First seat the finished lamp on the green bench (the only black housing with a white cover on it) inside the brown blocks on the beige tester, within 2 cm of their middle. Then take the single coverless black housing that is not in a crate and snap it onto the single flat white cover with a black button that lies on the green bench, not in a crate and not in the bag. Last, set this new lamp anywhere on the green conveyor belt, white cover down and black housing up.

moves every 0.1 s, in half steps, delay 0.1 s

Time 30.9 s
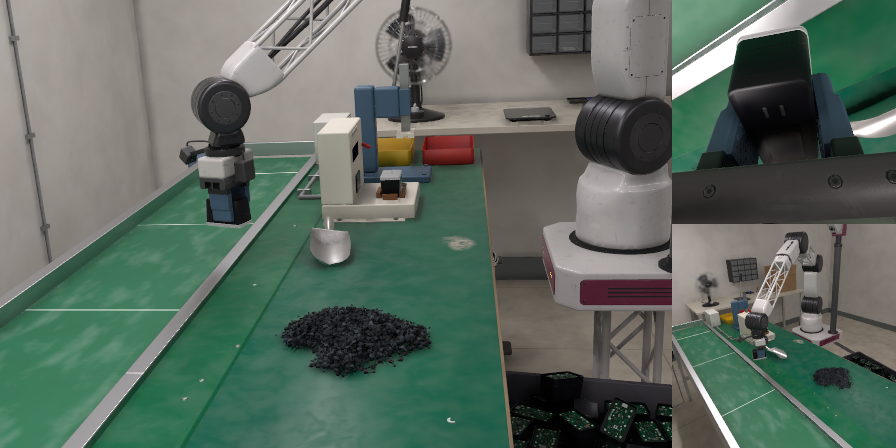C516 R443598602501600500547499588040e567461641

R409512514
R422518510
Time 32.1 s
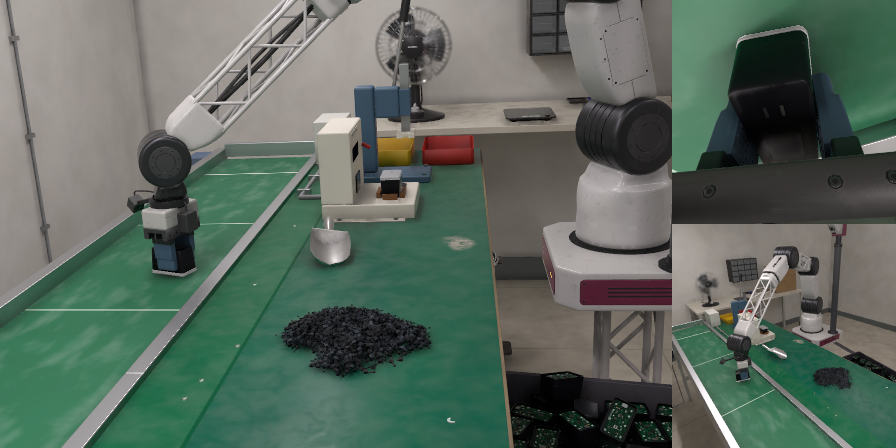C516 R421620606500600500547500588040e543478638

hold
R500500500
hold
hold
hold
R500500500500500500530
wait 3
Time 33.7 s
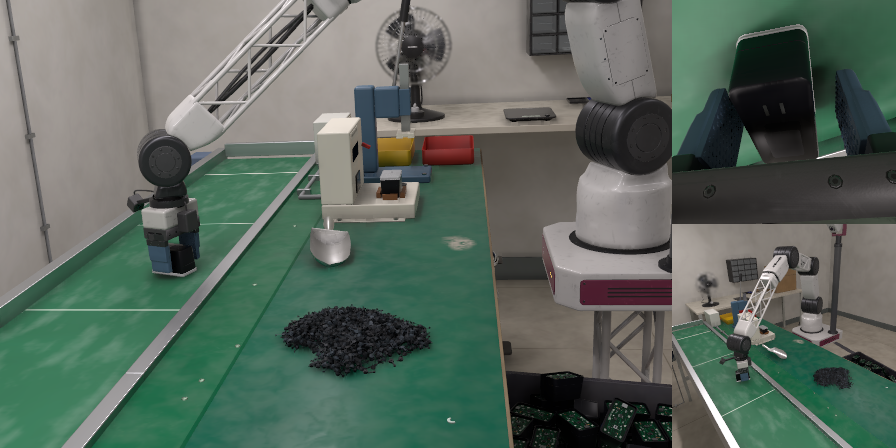C516 R421618606500600500547500588070e544477638

R503442499
R508430498
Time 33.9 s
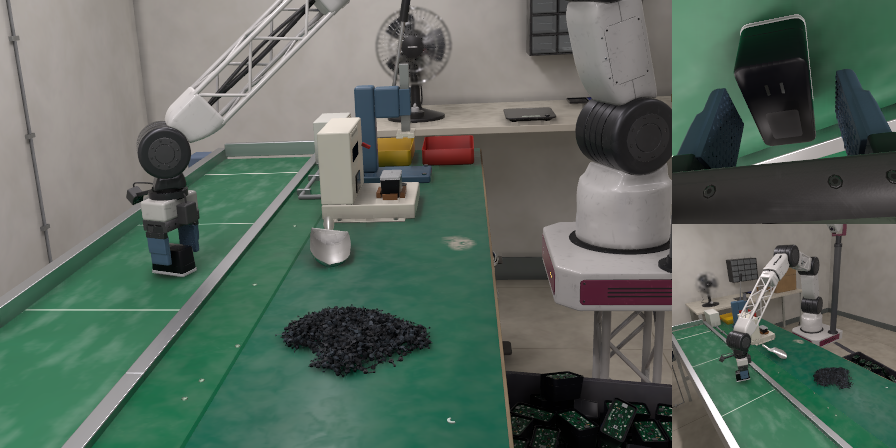C516 R421613606500600500547500588070e546474639

R518428497
R531434495
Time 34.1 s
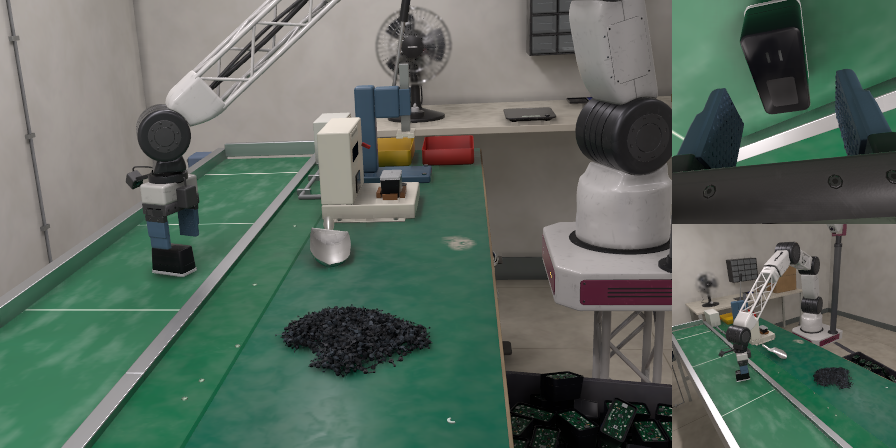C516 R423605605500600500547500588070e550470639

R542442495
R545450494
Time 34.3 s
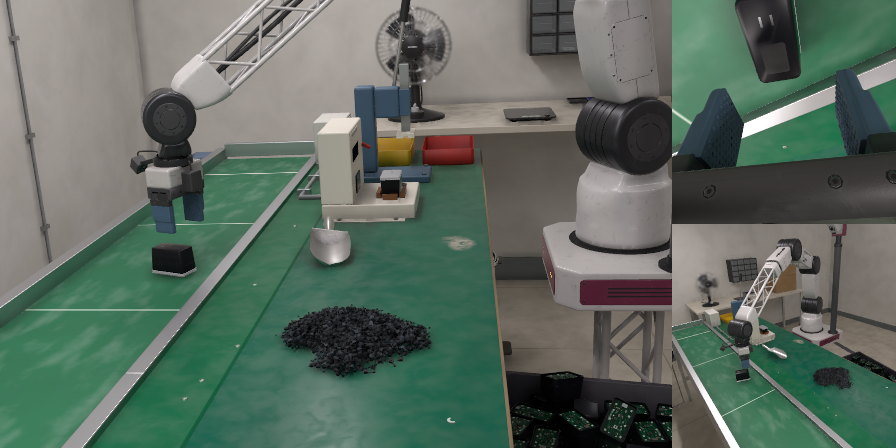C516 R427598605500600500547500588070e555466640

R540464495
R527478497
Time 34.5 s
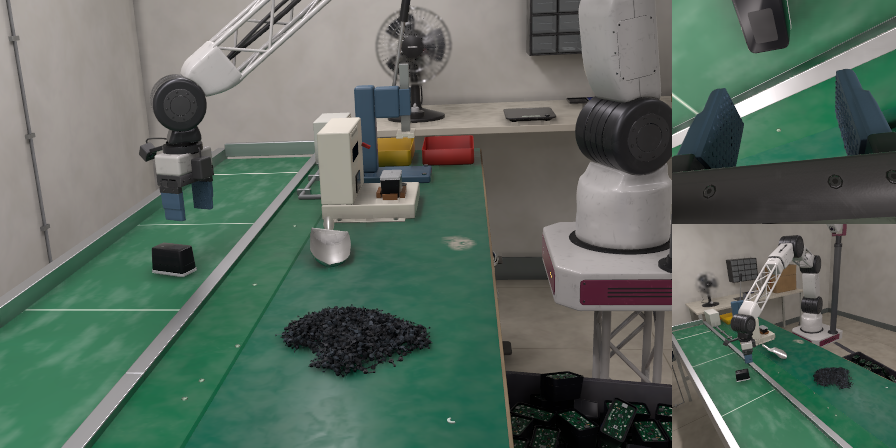C516 R432594604500600500547500588070e560462641

R513490498
hold
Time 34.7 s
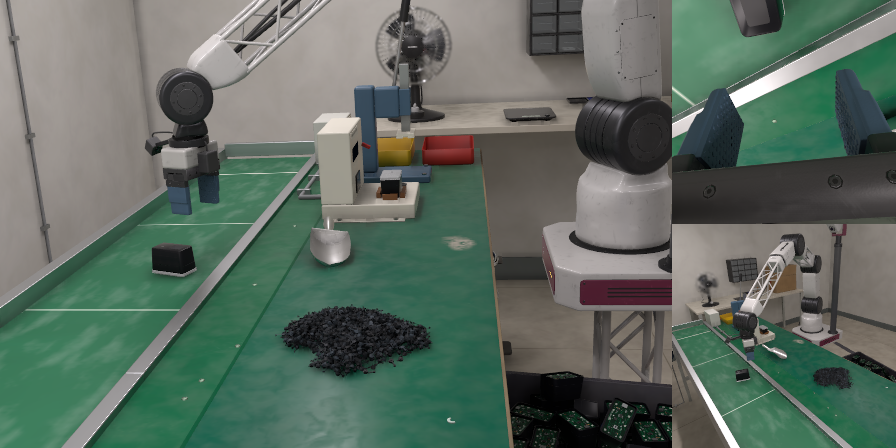C516 R433593604500600500547500588070e562461641

hold
R500500500
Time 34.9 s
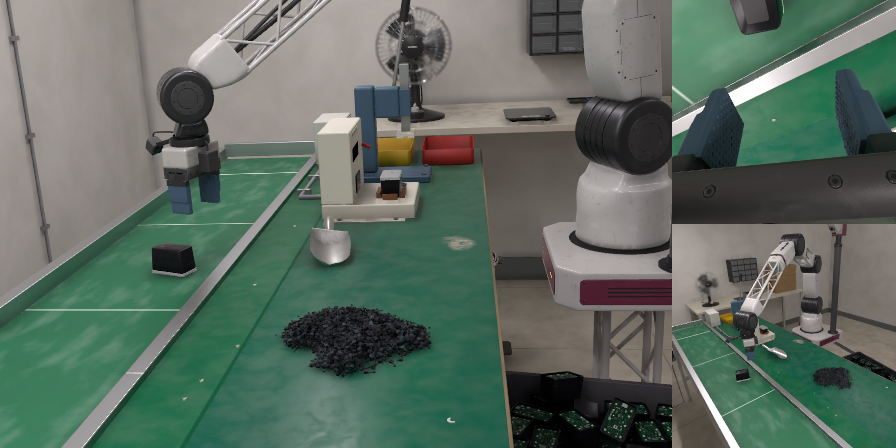C516 R433593604500600500547500588070e562461641

hold
hold
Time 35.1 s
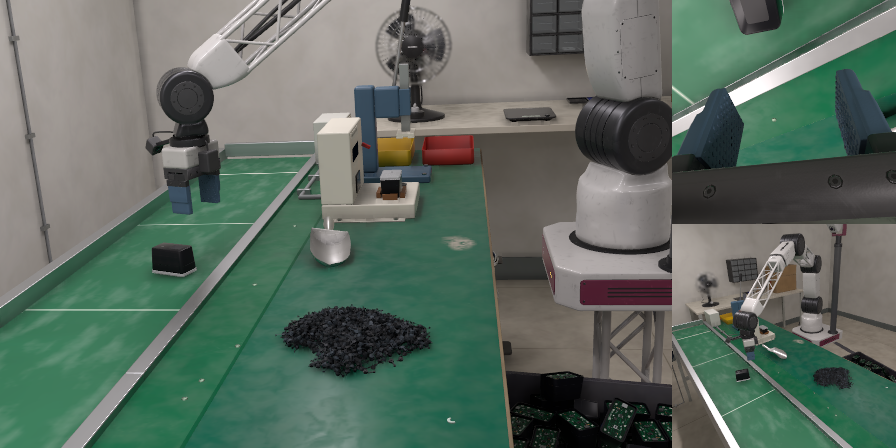C516 R434593604500600500547500588070e562461641

hold
hold
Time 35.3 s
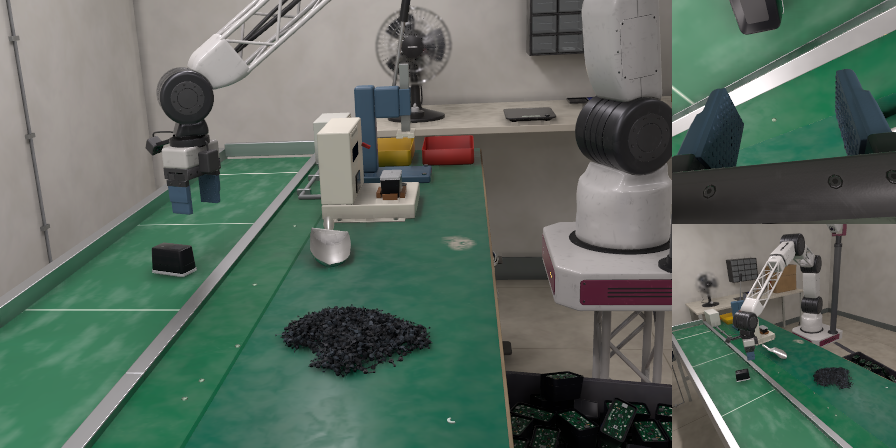C516 R434593604500600500547500588070e562461641

hold
hold
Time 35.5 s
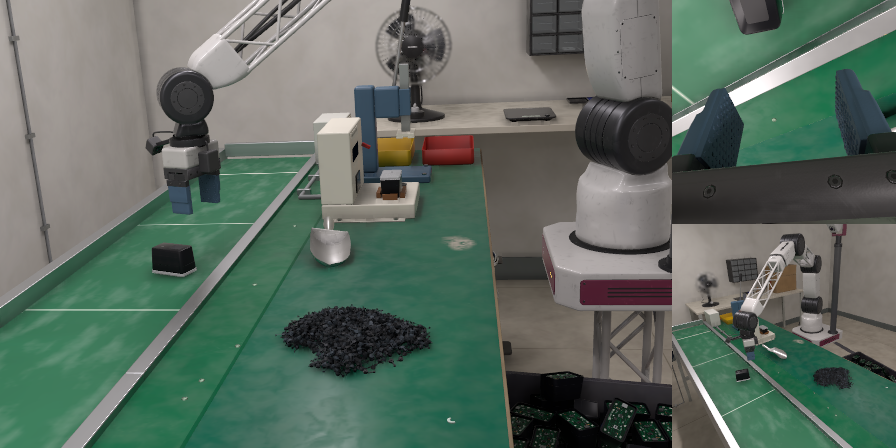C516 R434593604500600500547500588070e562461641

done
